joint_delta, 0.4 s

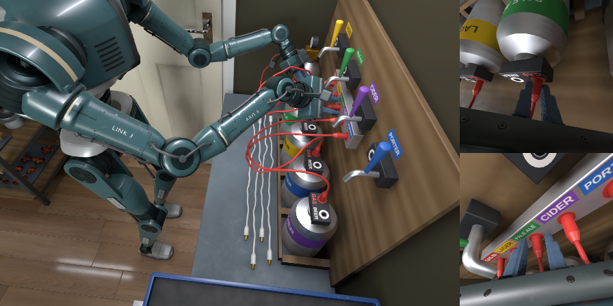R joints 56 5 -51 68 12 -47 -106, 707 21 352, 85 30 -44, 0 -83 -56, 28. L joints 40 11 8 63 39 -72 -50, 675 263 252, 60 -44 -67, 60 80 1, 14. Torso joints 479. Base. Camera 454 -582 839, -5 63 -78, 99 10 2

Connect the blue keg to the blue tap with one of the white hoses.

R499500500501499499501500 L498500500502500500500514 B500500500
